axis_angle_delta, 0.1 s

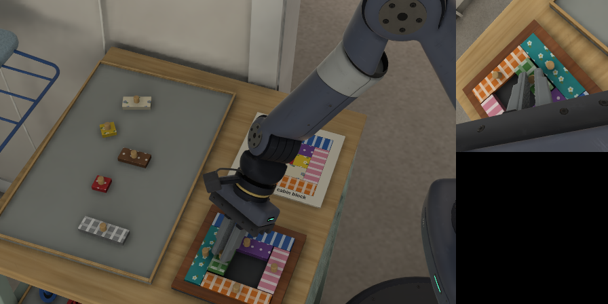R 525 8 45, 37 40 -84, 66 -75 -7, 11. Base. Camera 542 641 1060, -2 -64 -77, -100 2 1

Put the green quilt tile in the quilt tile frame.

position: -0.1 -0.2 -0.3; rotation: 0.22 0.96 -0.19 0.1; gripper: 0.0
